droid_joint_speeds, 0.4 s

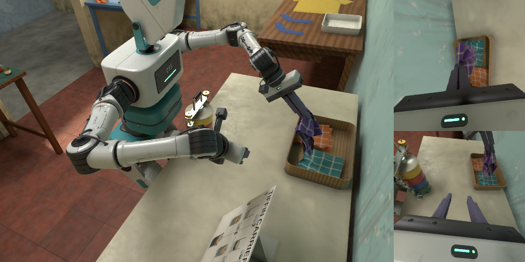R joints 112 66 -102 87 -44 74 -59, 506 -247 228, 14 69 -71, 98 -20 0, 49. L joints 104 5 -91 67 64 -76 -26, 681 -11 230, 68 -1 -74, -74 2 -68, 3. Torso joints 290. Base. Camera 661 -837 855, -33 67 -66, 92 39 -6

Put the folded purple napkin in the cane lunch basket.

[0.00, 0.00, 0.00, 0.00, 0.00, 0.00, 0.00, 0.62, -0.17, -0.04, -0.10, -0.24, -0.36, 0.40, 0.01, 0.96, 0.000, 0.000, 0.000, 0.000]
